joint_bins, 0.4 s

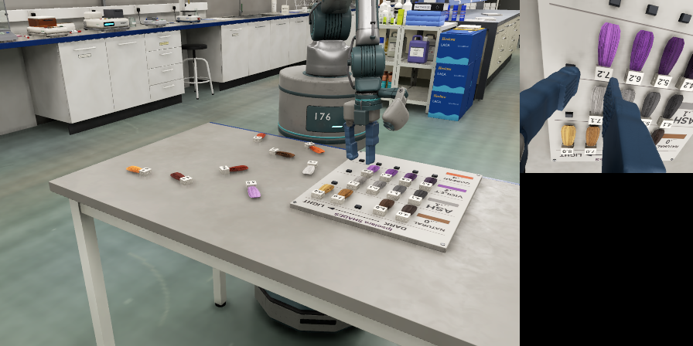R joints -6 42 115 14 19 30, 531 75 65, 6 9 -99, 60 79 11, 35. Torso joints 264. Base. Camera 1616 -144 478, -92 -6 -39, -6 100 0

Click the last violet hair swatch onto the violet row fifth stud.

151 128 126 116 125 202 99 128 128 128 128
